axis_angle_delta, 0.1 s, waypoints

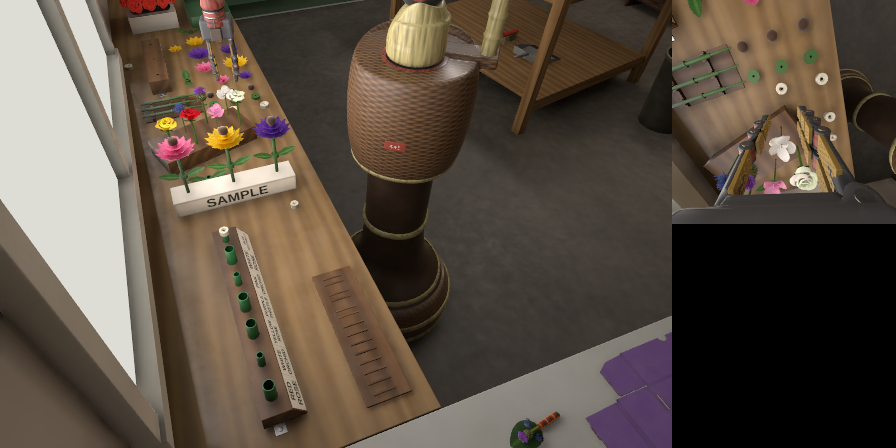R 41 -592 1012, 0 2 -100, -39 92 1, 44. Base. Camera 1239 148 1772, -65 -20 -73, -30 95 0

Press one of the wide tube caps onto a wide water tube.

position: -1.4 -0.7 -3.2; rotation: -0.29 0.01 0.96 2.1
base: -0.1 0.0 0.0
